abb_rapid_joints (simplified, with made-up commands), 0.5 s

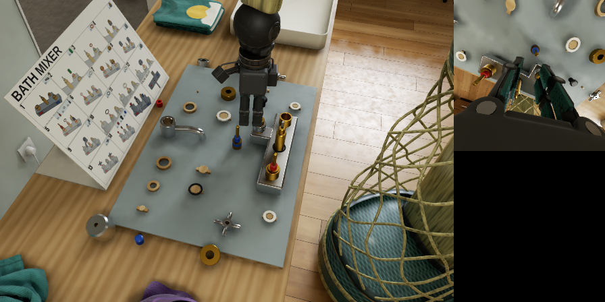R joints 131 -2 9 120 -27 -13 54, 606 -137 146, 0 1 -100, -35 -94 0, 32. Torso joints 815. Camera 845 462 797, -18 -60 -78, -96 29 0
MoveAbsJ [131.4,-1.6,9.3,120.4,-26.5,-12.6,54.0], v10, fine, tool0;
g_MoveTo 31.6;
Set_torso [814.9];

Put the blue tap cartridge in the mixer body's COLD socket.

MoveAbsJ [128.5,0.6,8.6,116.9,-31.7,-13.9,53.0], v80, fine, tool0;
